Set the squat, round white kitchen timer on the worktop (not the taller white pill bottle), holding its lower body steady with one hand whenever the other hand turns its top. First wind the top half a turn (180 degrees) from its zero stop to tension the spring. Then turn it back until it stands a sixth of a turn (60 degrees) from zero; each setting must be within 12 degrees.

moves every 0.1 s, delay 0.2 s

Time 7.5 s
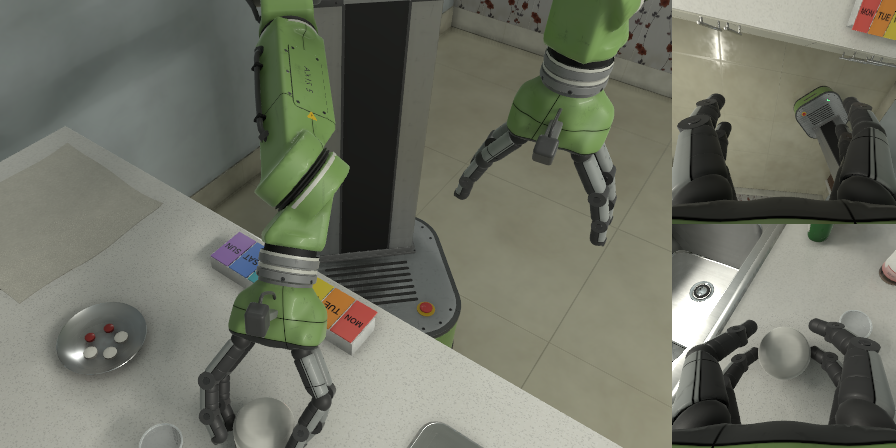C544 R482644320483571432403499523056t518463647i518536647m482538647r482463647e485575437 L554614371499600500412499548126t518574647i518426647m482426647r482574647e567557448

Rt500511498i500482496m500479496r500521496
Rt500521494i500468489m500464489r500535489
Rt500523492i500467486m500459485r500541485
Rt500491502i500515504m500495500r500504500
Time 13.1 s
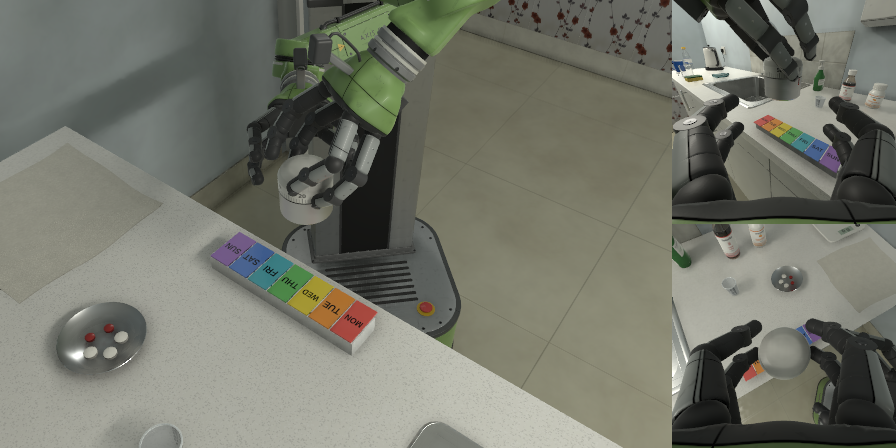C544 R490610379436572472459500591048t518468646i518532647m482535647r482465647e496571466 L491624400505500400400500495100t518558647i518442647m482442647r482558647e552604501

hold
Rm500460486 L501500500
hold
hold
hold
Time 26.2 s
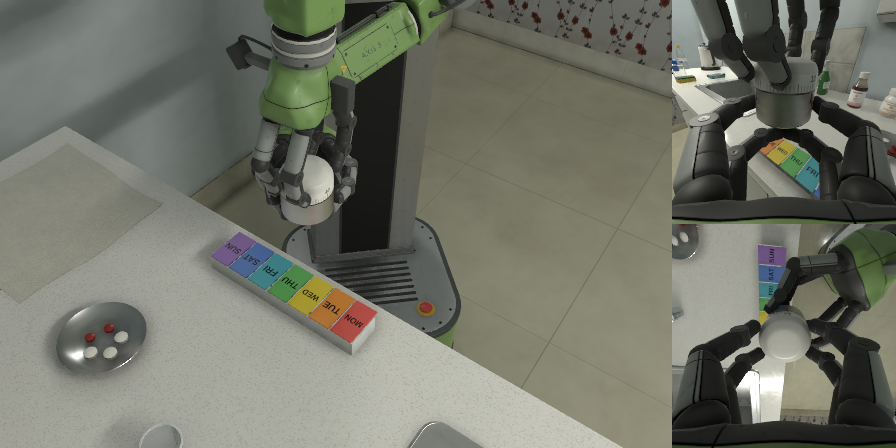C544 R492611379498600503552498585052t519467646i518534646m482534646r482468646e485560453 L492625382505501400400500495054t518535646i518464647m482495639r482505639e546600490

R501500502500485500500t500486500i500514500m500515500r500485500
R501499502501473502500i500510500m500511500e502499499
R500496502501463505500m500505500r500494500e505500499
R500496502501459510500e509501502
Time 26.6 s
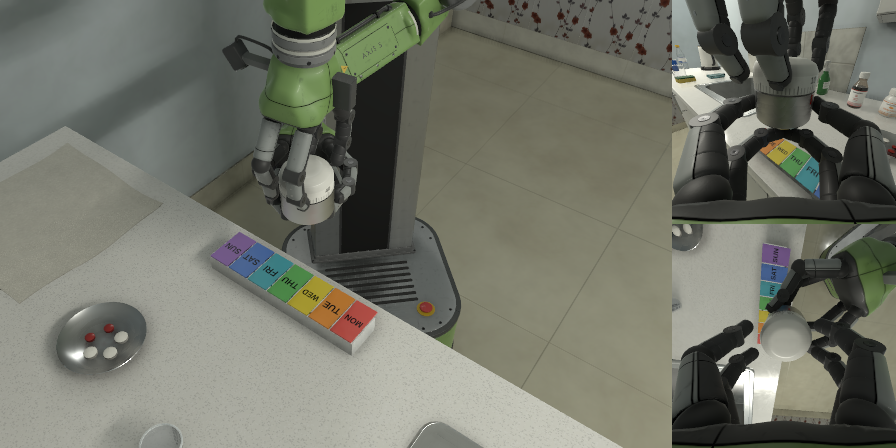C544 R492610379498600503543498590072t519456646i518544646m482544647r482457646e485559454 L492625382505500400400499495054t518535646i518464647m482495639r482505639e546600490

R500497502500460516500e512505506 L502499501
R500499502497467520500
R500499502494475522500
R501500502493483523500
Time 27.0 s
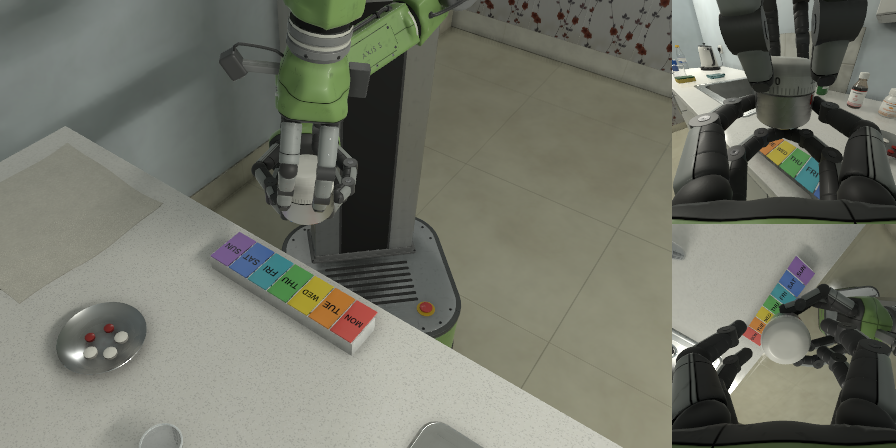C544 R491609379484599500491499600082t519451646i518549646m482549647r482452646e488560455 L492625381505500400400499495054t518535646i518464647m482495639r482505639e546600490

R501501502492488524500
R501502502491492523500
R501502502490495521500 L501499501
R502501502492498516500
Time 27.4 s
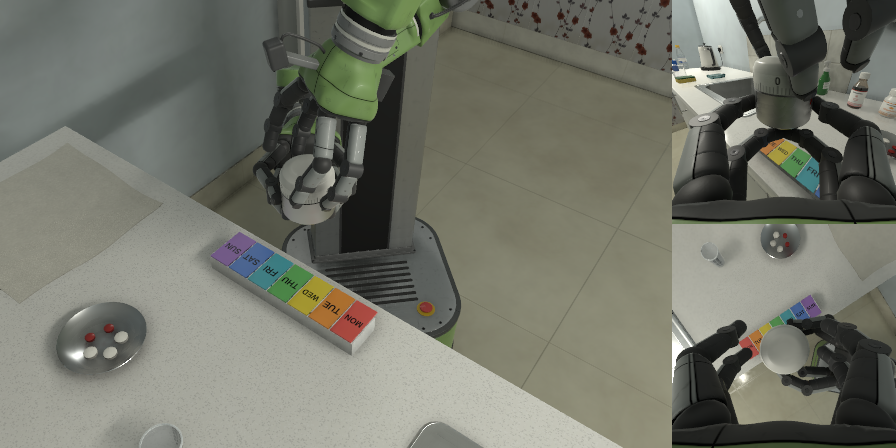C544 R490609379456588483463499593082t519451646i518549646m482549647r482452646e493564462 L493625382505500400400499495054t518535646i518464647m482495639r482505639e547601490

R502501502494500511500 Lt500465489i499549478
R501500501497500506500 Li499549478
Li499549478
Li499549478
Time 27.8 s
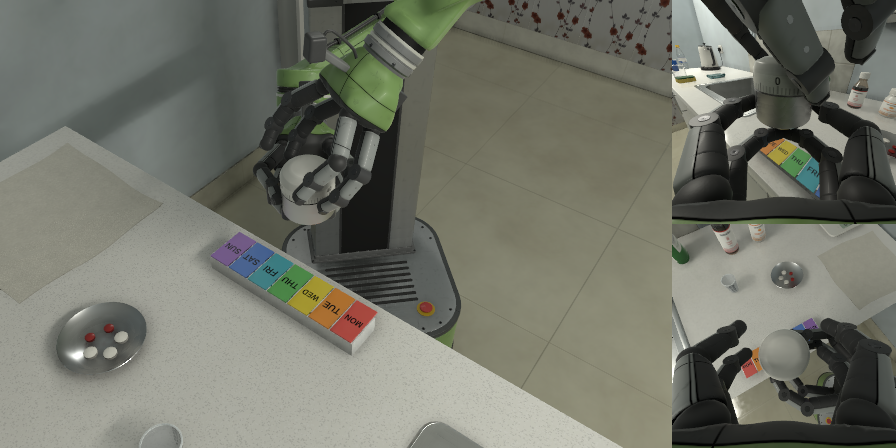C544 R490610379438573472459500591082t519451646i518549646m482549647r482452646e496568466 L493625382505500400400499495054t518535646i518464647m482495639r482505639e547601491

Li499549478
Li499549478
Li499549478
Li498549477
L501498502i498549477
Li498549478
R500499502 Li498549478
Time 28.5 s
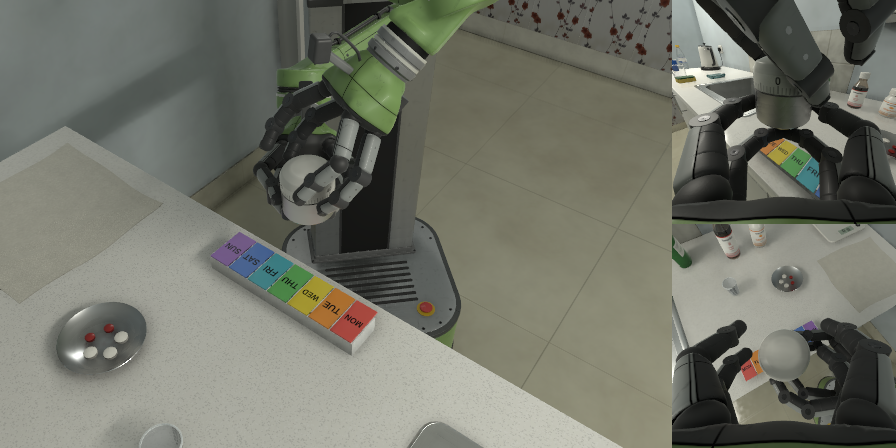C544 R490610379436572472459500591082t519451646i518549646m482549647r482452646e496569466 L493625382505500400400499495054t518535646i518464647m482495639r482505639e547601491

Li498549477
Li498549477
R502499502t500508500i500494500m500494500r500506500 Li498549477
R503499502t500513500i500488500m500489500r500512500 Li498549478
R504499502t500513500i500487500m500488500r500513500 Li498549477
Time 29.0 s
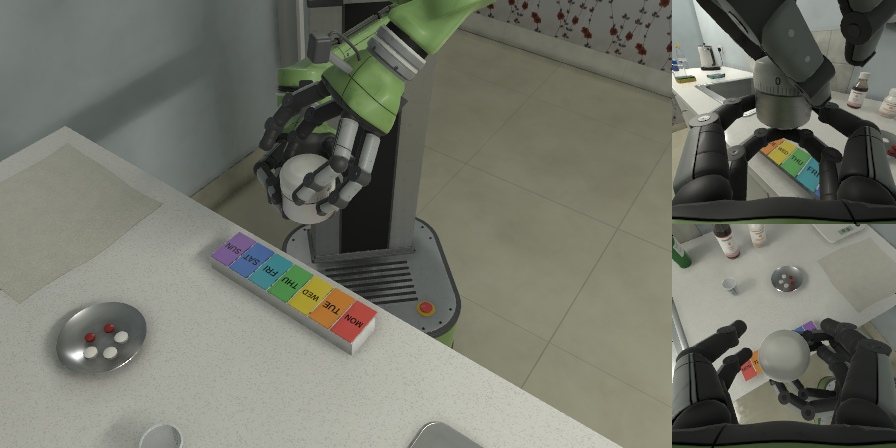C544 R490610379436572472459500591082t519451646i518549646m482549647r482452646e496569467 L493625382505500400400499495054t518535646i518464647m482495639r482505639e547601491

R503499502t500510500i500488500m500488500r500511500 Li498549477
R502499502t500507500i500489499m500489499r500511499 Li498549477
Rt500516496i500476494m500474494r500525494 Li498549478
Rt500524492i500465487m500460486r500540486 Li498549478
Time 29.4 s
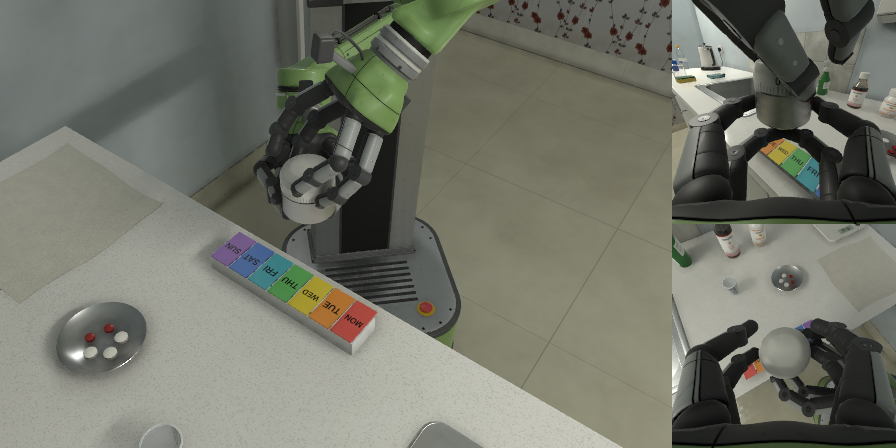C544 R491610379436572472459500591055t519465646i518536646m482538647r482463646e496569466 L493625382505500400400499495054t518535646i518464647m482495639r482505639e547601491

Rt500519493i500473490m500462487r500538487 Li498549478
Rt500487504i500518505m500495500r500504500 Li498549478
Ri500528510r500505500 Li498549478
Rm500494500 Li498549477
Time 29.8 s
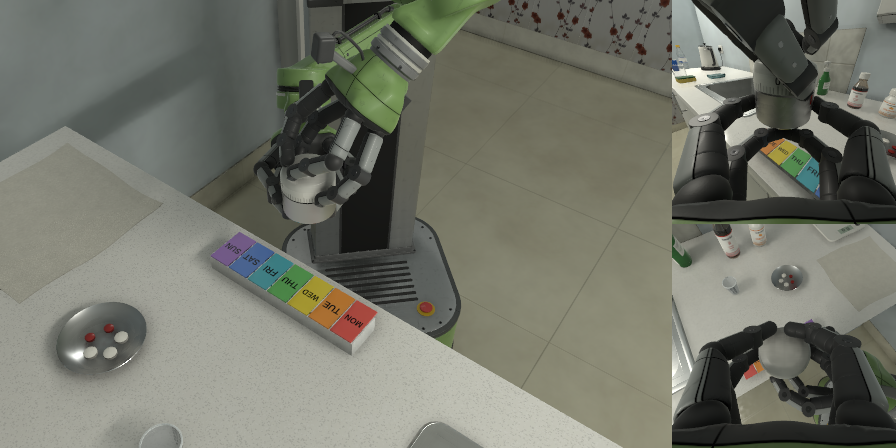C544 R491610379436572472459500591000t519488640i518504637m482536646r482465646e497569466 L493625382505500400400499495054t518535647i518464647m482495639r482505639e547601491

Rm500492500r500507500 Li498549477
Rm500491499r500508499 Lt500482496i499527493m500508496r500492496
Rm500490499r500509499 Lt500499500i500500501m500501500r500499500
Rm500489499r500510499 L500498502t500501500i500499500m500499500r500501500
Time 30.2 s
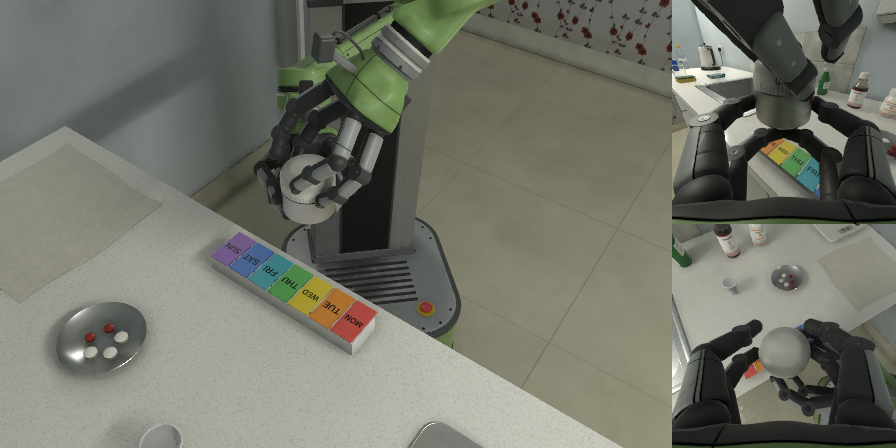C544 R491610379436572472459500591046t519469646i518531646m482537647r482463647e497569466 L493625382505500400400499495054t518535647i518464647m482495639r482505639e547601491

Rm500488499r500511499 Lt500502500i500499500m500499500r500501500
Rm500488498r500512499 L501499502t500502500i500499500m500498500r500502500
Rm500487498r500513499 L501500503500501500500t500502500i500499500m500498500r500502500
Rm500486497r500514498 L501500506t500507500i500493500m500484504r500516504
L501500511t500512500i500488500m500469506r500531506
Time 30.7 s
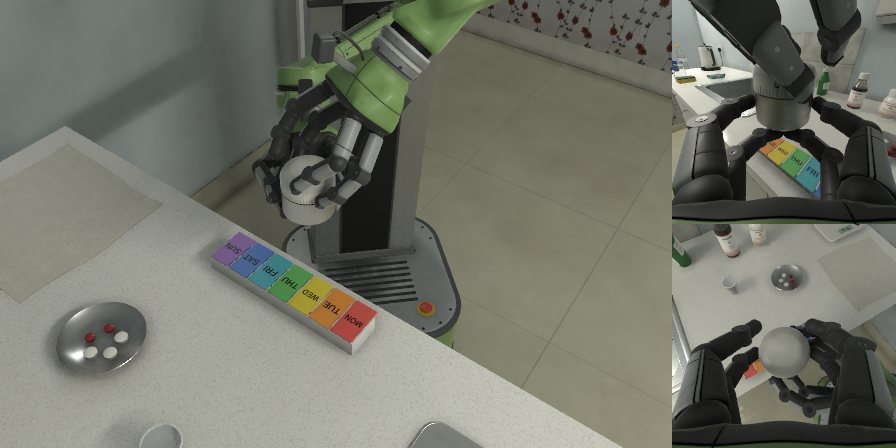C544 R491610379436572472459500591047t519468646i518532647m482536647r482463647e497569466 L493625382505500400400499495061t518538647i518461647m482492640r482508640e547601491

Rm500485497r500515497 L500500522t501516500i500484499m500464505r500536505
Rm500484497r500516497 L499499536t501517500i500483499m500467503r500533503
R501498498500499500500r500517496 L498499547t500513500i500487500m500477501r500523501
R500498491500496500500m500483496r500518496 L498499550499499499500t500506500i500494500r500513500
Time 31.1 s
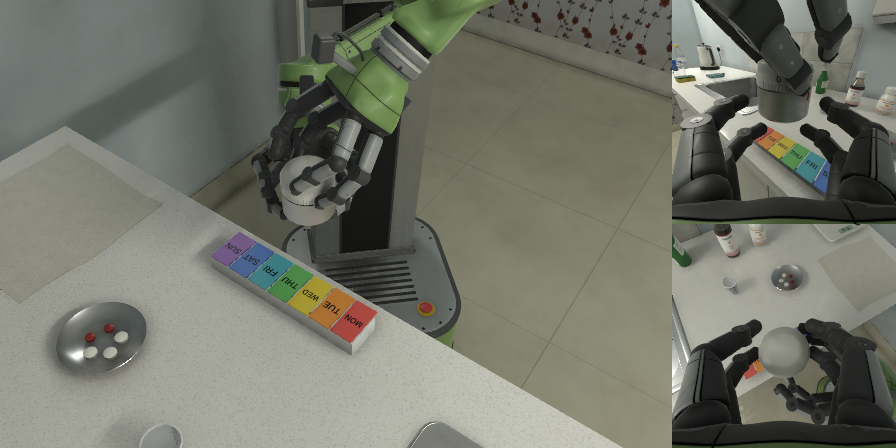C544 R491610379436572472459500591047t519468646i518532647m482536647r482463648e497569467 L492625386504500400400499496084t518550647i518450647m482466646r482534646e549602494

R497498479499492500500m500482496r500518496 L499499544t500500499i500500499m500494499r500506499
R494499466500488500500m500481496r500519496 L499500531t500497499i500503499
R493499454500484500500m500480496r500520496 L500500518t500497500i500503500
R492499446500480500500m500480495r500520495 Lm500499500
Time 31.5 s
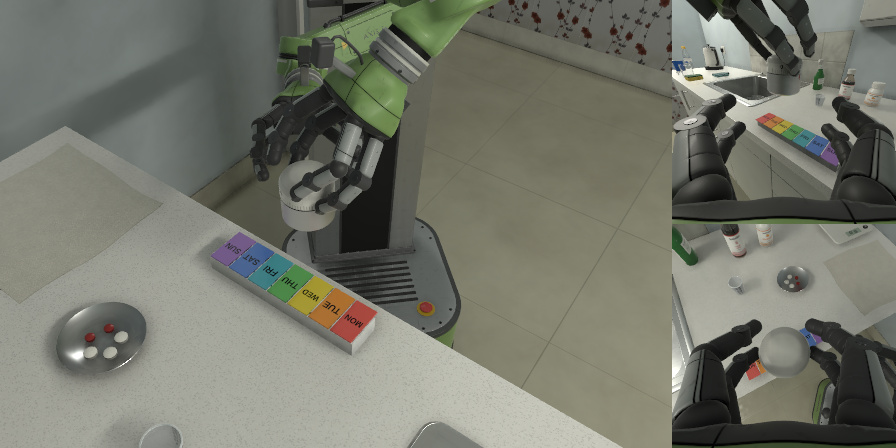C544 R490610375438572468455500589047t519468646i518532647m482536647r482464647e496569465 L491624405504500400400500496106t518561647i518439647m482443647r482557647e554605503

R492501442499477500500m500479495r500521495
R492502442499476500500m500478495r500522495 L500499501
R492506445499475500500
R492511447499473499500m500477494r500523494
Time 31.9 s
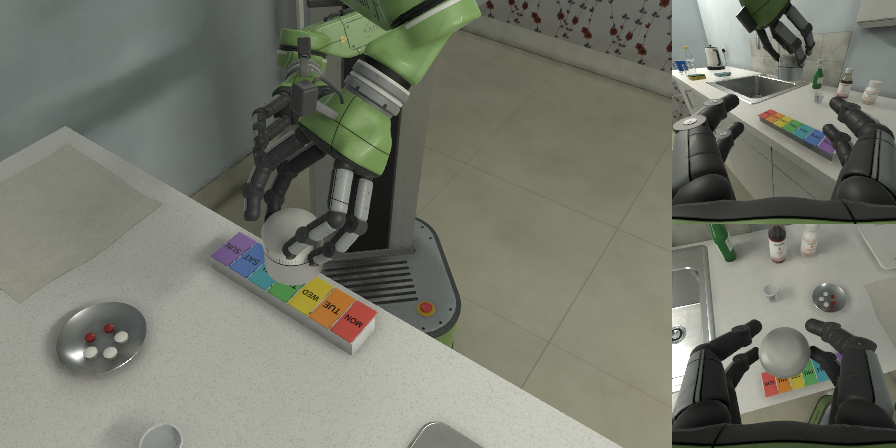C544 R487610353447572454434499575048t519468646i518532647m482536647r482464647e495569455 L491625409505500400400500495101t518559647i518442647m482442647r482558646e556605504

R492521452499472499500m500476494
R492532460499474500500r500524494
R493542470499478500500m500475493
R495546481499484499500m500474493r500525493
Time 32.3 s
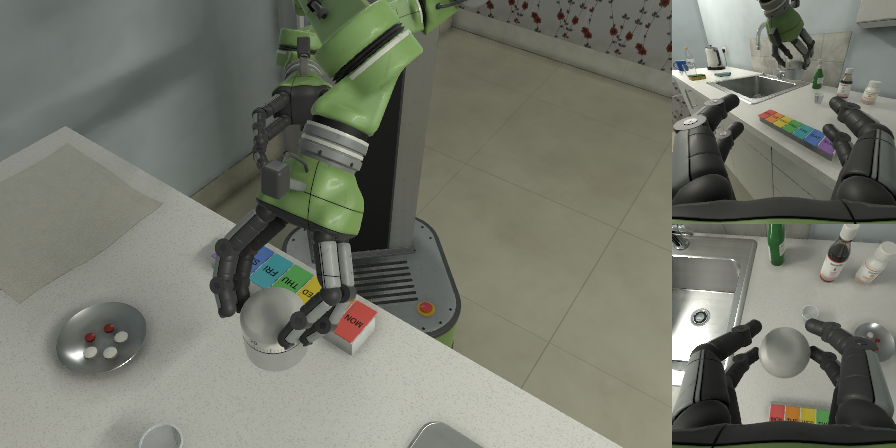C544 R484616331467572439412499547048t519468646i518532647m482536647r482464647e490569445 L491625409505500400400500495100t518558647i518442647m482442647r482558646e556605504

R497545490499490499500r500526493
R500539497499494500500m500473493r500527493
R501529500499497500500
R501519502m500472492r500528492
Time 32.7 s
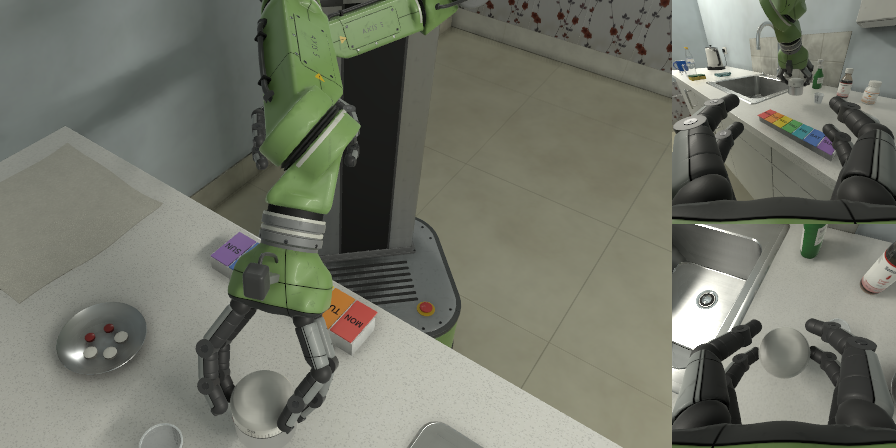C544 R482634321481572433403499526048t519468646i518532647m482536647r482464647e486572438 L491625409505500400400500495100t518558647i518442647m482442647r482558646e556605505

R501509502m500471492
R501503502r500529492
R501501502m500470491
Rm500469491r500530491
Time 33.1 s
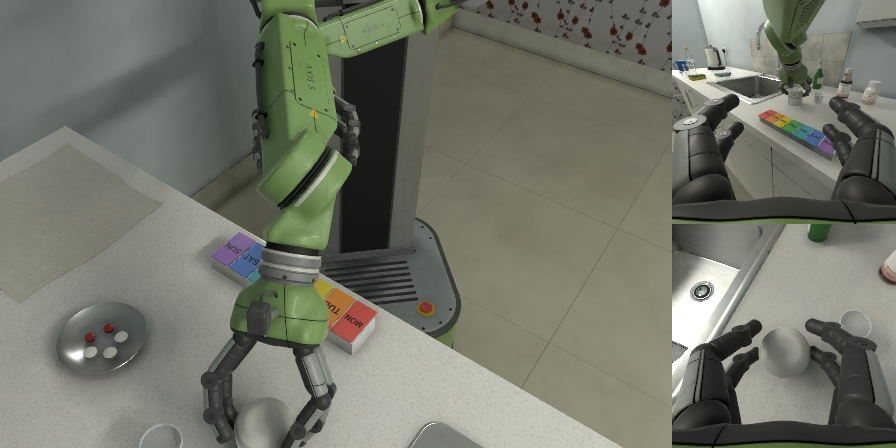C544 R482643320483571432403499524048t519468646i518532647m482536647r482465647e485574436 L491625409505500400400500495100t518558647i518442647m482442647r482558646e556605505

Rm500468491
Rr500531491
Rm500467490 L501500501
Rr500532491 L501500501
Rm500466489r500532490
Rm500465489r500533490
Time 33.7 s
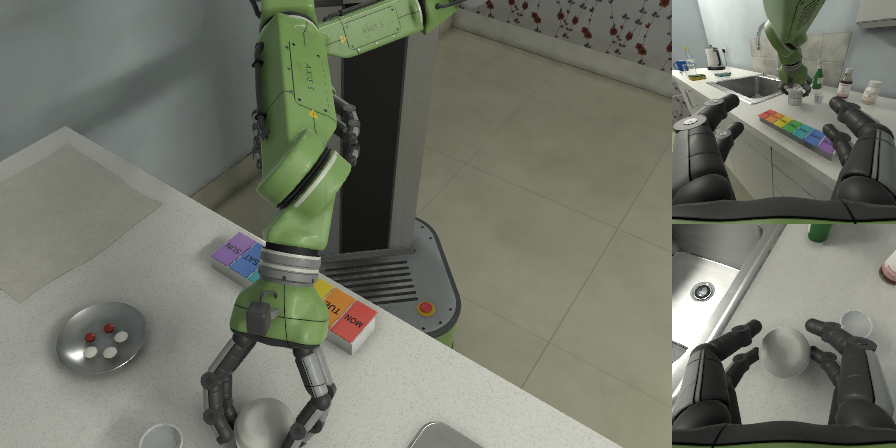C544 R482643320483571432403500524048t519468646i518532647m482536647r482465647e485573436 L491625409505500400400500495100t518558647i518442647m482442647r482558646e556605504

hold
Rm500464489r500534490
Rt500496500i500504500m500467490r500531491
R501500502t500490500i500510500m500473492r500525493
Rt500486500i500515500m500479494r500519495
R501500503t500483500i500517500m500486497r500511498
R501499503t500483500i500518500m500495500r500502501
Rt500487500i500514500m500501502r500496502 L501499501
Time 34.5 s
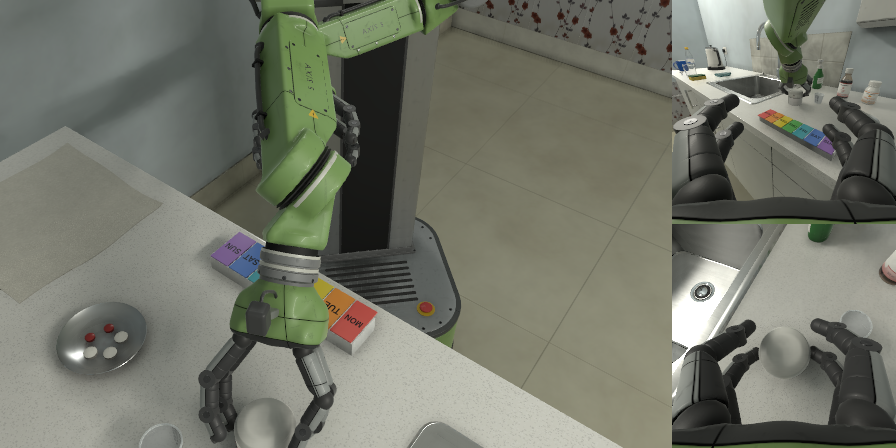C544 R482643320483571432403500524065t519459647i518540647m482536647r482464646e485573436 L491625409505500400400500495100t518558647i518442647m482442647r482558646e556605504

R501498503m500506502r500492502
R502495506m500510501r500489501
R503490509m500516500r500484500
R505483519m500517499r500485499e500512523
